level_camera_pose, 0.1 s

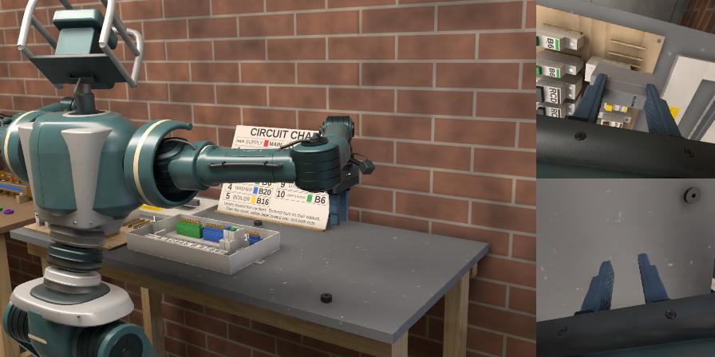R 152 425 1392, 0 100 0, -58 0 -82, 30. L -641 417 2007, -1 100 0, 59 1 81, 44. Base. Camera 569, -1 23 97, 100 3 0
R538606598500600500442500418030 L340604752499600500559501581044 B500500500

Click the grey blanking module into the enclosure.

L349601743499600500558501581035
